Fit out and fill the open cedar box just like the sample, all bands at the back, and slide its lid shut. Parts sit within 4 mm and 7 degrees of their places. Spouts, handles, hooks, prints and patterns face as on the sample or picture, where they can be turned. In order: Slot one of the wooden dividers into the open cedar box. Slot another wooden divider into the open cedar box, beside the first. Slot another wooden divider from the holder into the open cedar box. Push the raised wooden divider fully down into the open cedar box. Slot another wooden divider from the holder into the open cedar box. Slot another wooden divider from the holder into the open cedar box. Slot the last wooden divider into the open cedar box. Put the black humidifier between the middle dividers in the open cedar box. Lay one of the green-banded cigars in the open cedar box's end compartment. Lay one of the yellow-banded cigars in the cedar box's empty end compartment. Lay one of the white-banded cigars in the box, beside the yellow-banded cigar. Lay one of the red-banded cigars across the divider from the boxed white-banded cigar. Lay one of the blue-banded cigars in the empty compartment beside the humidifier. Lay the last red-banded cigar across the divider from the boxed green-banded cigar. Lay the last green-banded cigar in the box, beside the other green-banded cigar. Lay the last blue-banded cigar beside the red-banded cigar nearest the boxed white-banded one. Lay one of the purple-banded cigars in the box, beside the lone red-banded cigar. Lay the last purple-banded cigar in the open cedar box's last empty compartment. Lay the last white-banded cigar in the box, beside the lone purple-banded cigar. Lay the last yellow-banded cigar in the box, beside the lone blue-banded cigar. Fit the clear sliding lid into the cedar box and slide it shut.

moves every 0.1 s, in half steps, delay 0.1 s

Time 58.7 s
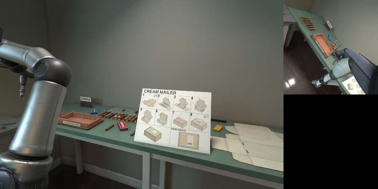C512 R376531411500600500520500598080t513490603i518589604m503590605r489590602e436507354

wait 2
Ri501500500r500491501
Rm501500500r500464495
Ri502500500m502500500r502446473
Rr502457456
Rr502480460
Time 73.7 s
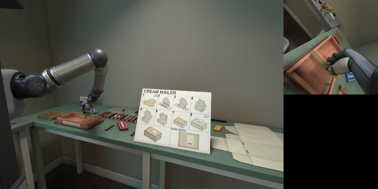C512 R403584490500600500406499535000t513533604i520545605m505545605r492536547e443492431

Re496496501
hold
hold
hold
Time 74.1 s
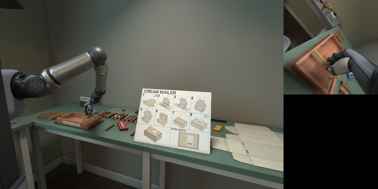C512 R406585489500600500406500535000t513533604i520545605m505545605r492536547e442490431

hold
hold
R498500501
R496500501
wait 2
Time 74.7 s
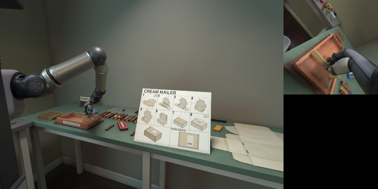C512 R406585489500600500406500535000t513533604i520545605m505545605r492536547e442490432

hold
R501502504497502510500e507514502
R504506509496502518500e513526506
R504510509494502517500e511526511
R501512508493502511500e503516514
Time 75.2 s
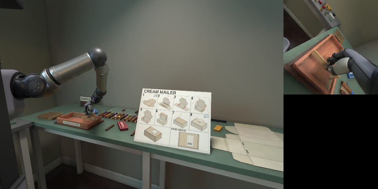C512 R406585490496600499407497536000t513533604i520545605m505545605r492536547e443492432

R500510504e497508514
R499508503501500502500e495502510
R498508501504500499500e500502504
R497512499507500497500e503506501
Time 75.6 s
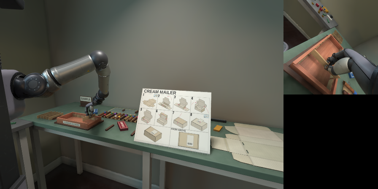C512 R406587491491600497407493537000t513533604i520545605m505545605r492536547e443494434

R497514497507500497500e505504496
R497514497509500496500e503504497
R499514496e502502499
R499514498506500498500e501504504
